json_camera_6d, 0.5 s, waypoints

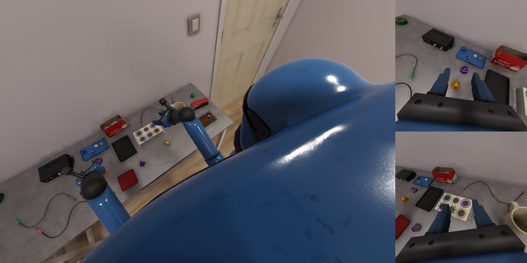R -216 -72 722, -75 -1 66, 40 -80 44, 51. L -519 177 633, -68 -12 73, 56 -73 40, 51. Base. Camera 1572, 0 -48 -88
{"right": {"position": [-0.216, -0.072, 0.722], "rotation": [-0.527, -0.595, -0.606, 0.397, -0.804, 0.444], "gripper": 0.051}, "left": {"position": [-0.519, 0.177, 0.633], "rotation": [-0.483, -0.677, -0.556, 0.557, -0.727, 0.402], "gripper": 0.051}, "base": [0.000, 0.000, 0.000]}

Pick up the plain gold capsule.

{"right": {"position": [-0.215, -0.059, 0.745], "rotation": [-0.528, -0.595, -0.606, 0.397, -0.804, 0.444], "gripper": 0.051}, "left": {"position": [-0.518, 0.190, 0.657], "rotation": [-0.483, -0.677, -0.556, 0.557, -0.727, 0.402], "gripper": 0.051}, "base": [0.000, 0.000, 0.000]}
